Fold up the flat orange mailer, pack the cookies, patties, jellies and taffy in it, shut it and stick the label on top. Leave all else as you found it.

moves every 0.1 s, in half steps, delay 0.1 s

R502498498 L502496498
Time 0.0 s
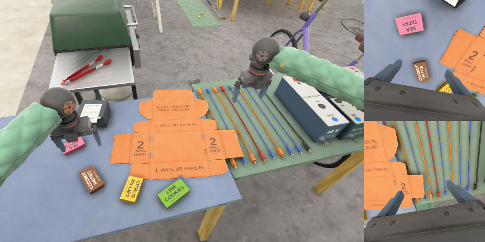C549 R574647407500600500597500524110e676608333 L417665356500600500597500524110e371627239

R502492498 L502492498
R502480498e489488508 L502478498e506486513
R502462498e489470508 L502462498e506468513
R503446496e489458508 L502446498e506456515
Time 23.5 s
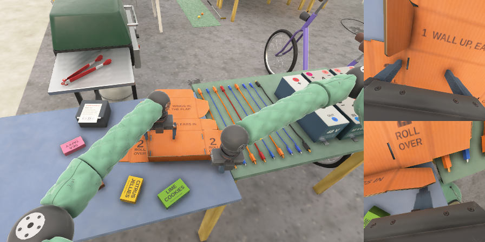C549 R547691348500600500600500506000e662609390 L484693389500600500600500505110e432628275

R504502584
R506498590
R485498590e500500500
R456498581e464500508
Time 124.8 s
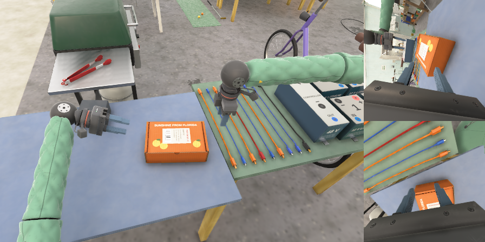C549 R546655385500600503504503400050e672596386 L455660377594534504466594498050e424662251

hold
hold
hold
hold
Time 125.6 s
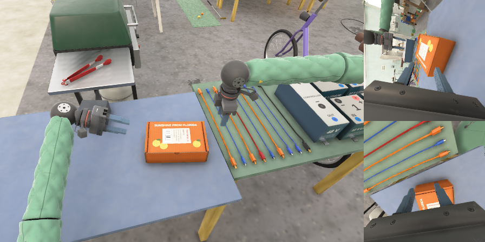C549 R546655385500600503504503400050e672596386 L455660377594534504466594498050e424662251

done
